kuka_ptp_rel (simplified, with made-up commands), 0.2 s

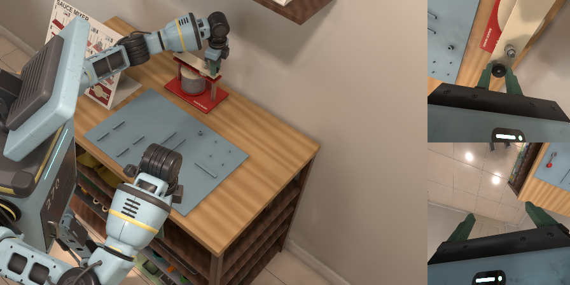R joints 110 25 -69 94 -77 115 -106, 418 -112 398, 0 1 -100, 0 100 1, 110. L joints 70 63 -38 51 63 -102 -38, 440 674 182, 0 0 -100, 29 96 0, 29. Torso joints 515. Base. Camera 582 -729 1450, -6 63 -77, 99 15 5

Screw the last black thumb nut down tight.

L: PTP_REL {A1 0.44, A2 0.38, A3 -1.34, A4 0.15, A5 1.00, A6 0.42, A7 -23.72}
L: GRIP(18.7)
